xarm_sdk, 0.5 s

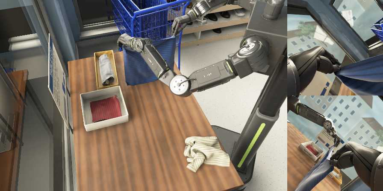R 496 -74 1139, 33 38 -86, 57 65 50, 0, tips 15 35 105, 19 46 107, 4 39 105, -10 38 103, -23 40 92. L 732 127 1126, 54 -20 -82, -77 28 -57, 0, tips 15 -32 106, 19 -44 106, 4 -42 107, -11 -38 102, -24 -40 92. Base. Camera 124 1065 1906, 31 -60 -74, -90 -43 -3
right.set_servo_cartesian([496.4, -73.8, 1139.0, 149.7, 0.0, 138.5])
right.set_gripper_position(0)
right.move_thumb(14.6, 34.9, 104.6)
right.move_index(19.4, 46.5, 106.7)
right.move_middle(3.9, 38.8, 105.4)
right.move_ring(-10.2, 38.5, 102.5)
right.move_little(-22.8, 40.1, 91.8)
left.set_servo_cartesian([732.4, 127.4, 1126.1, -145.2, -0.1, -109.8])
left.set_gripper_position(0)
left.move_thumb(14.8, -32.1, 105.6)
left.move_index(18.8, -43.6, 105.9)
left.move_middle(4.4, -41.9, 106.5)
left.move_ring(-10.7, -38.2, 102.0)
left.move_little(-23.5, -39.9, 92.2)
base.move(0.0, 0.0, 0.0)

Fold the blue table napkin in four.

right.set_servo_cartesian([484.3, -61.0, 1119.6, 151.8, -0.1, 139.8])
right.move_thumb(15.1, 56.3, 94.8)
right.move_index(15.8, 26.5, 98.6)
right.move_middle(3.9, 31.8, 101.4)
right.move_ring(-10.2, 39.2, 102.5)
right.move_little(-22.7, 40.0, 91.8)
left.set_servo_cartesian([721.8, 141.0, 1106.1, -145.1, 0.1, -109.8])
left.move_thumb(15.4, -57.8, 94.2)
left.move_index(16.0, -27.9, 98.8)
left.move_middle(4.1, -33.7, 102.1)
left.move_ring(-10.6, -38.1, 102.0)
base.move(-0.1, -0.1, 0.0)
